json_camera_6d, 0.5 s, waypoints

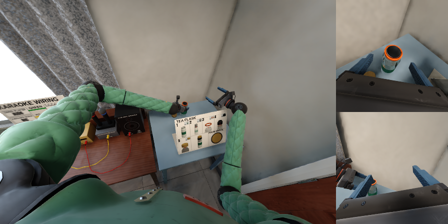R 339 -139 839, -55 -58 60, 77 -63 8, 110. L 132 -55 1010, 48 -15 87, 82 43 -38, 100. Base. Camera 1656, 0 -66 -75
{"right": {"position": [0.339, -0.139, 0.839], "rotation": [-0.335, -0.508, -0.794, 0.769, -0.635, 0.082], "gripper": 0.110}, "left": {"position": [0.132, -0.055, 1.010], "rotation": [0.314, -0.891, -0.327, 0.822, 0.428, -0.377], "gripper": 0.100}, "base": [0.000, 0.000, 0.000]}

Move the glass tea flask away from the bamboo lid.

{"right": {"position": [0.339, -0.139, 0.839], "rotation": [-0.335, -0.507, -0.794, 0.769, -0.635, 0.081], "gripper": 0.110}, "left": {"position": [0.156, -0.050, 1.063], "rotation": [0.320, -0.890, -0.324, 0.822, 0.432, -0.373], "gripper": 0.100}, "base": [0.000, 0.000, 0.000]}
